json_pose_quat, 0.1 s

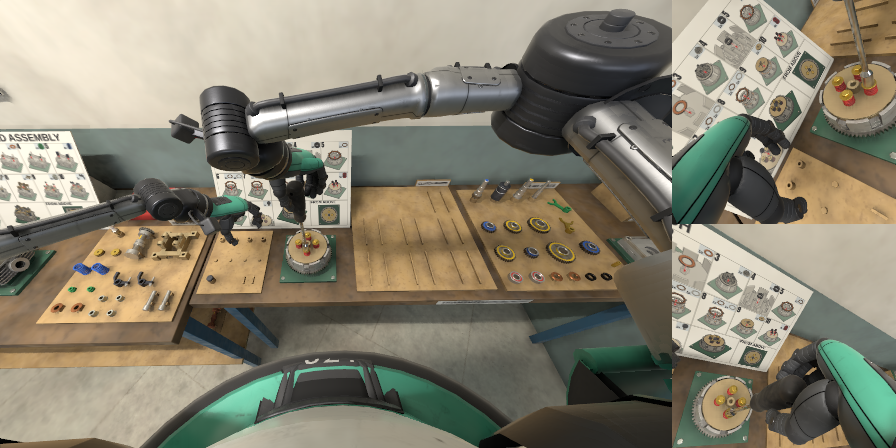R 403 59 274, 0 -2 -100, 90 -43 1, 34, tips 15 22 124, 21 71 126, 4 72 126, -12 67 122, -27 69 110. L 446 216 113, -2 0 -100, -80 60 1, 60, tips 15 -9 124, 23 -84 126, 6 -84 125, -10 -41 66, -21 -39 59. Base. Head -3 51. Camera 80 -4 589, 62 -3 -78, -5 -100 0
{"right": {"position": [0.403, 0.059, 0.274], "rotation": [0.007, 0.846, 0.534, -0.005], "gripper": 0.034, "thumb": [0.015, 0.022, 0.124], "index": [0.021, 0.071, 0.126], "middle": [0.004, 0.072, 0.126], "ring": [-0.012, 0.067, 0.122], "little": [-0.027, 0.069, 0.110]}, "left": {"position": [0.446, 0.216, 0.113], "rotation": [0.008, 0.447, -0.894, -0.002], "gripper": 0.060, "thumb": [0.015, -0.009, 0.124], "index": [0.023, -0.084, 0.126], "middle": [0.006, -0.084, 0.125], "ring": [-0.010, -0.041, 0.066], "little": [-0.021, -0.039, 0.059]}, "base": [0.000, 0.000, 0.000], "head": [-0.051, 0.888]}

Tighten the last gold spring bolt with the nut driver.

{"right": {"rotation": [0.006, 0.844, 0.536, -0.005], "gripper": 0.035, "index": [0.021, 0.072, 0.125], "ring": [-0.012, 0.073, 0.122], "little": [-0.027, 0.075, 0.110]}, "left": {"ring": [-0.010, -0.040, 0.066]}, "head": [-0.053, 0.886]}
